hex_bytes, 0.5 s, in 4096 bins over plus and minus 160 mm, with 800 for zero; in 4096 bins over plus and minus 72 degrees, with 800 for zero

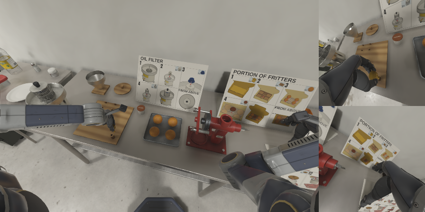R 477 454 246, 0 100 0, 42 0 91, 96, tips 15 -12 123, 21 106 124, 4 106 125, -13 107 122, -28 104 102. L -235 585 357, 8 99 -11, 35 -13 -93, 20, tips 15 -29 124, 24 -63 126, 6 -65 125, -10 -41 57, -22 -41 51. Base. Head 0 50. Camera 1526, 0 77 64, 100 0 0

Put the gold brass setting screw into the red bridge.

7FD803802800800800000800800800800800800800800800800800800800800800B4C8E87666298936AAF278008008008008008008008008008037F17F9800800800800800800800800
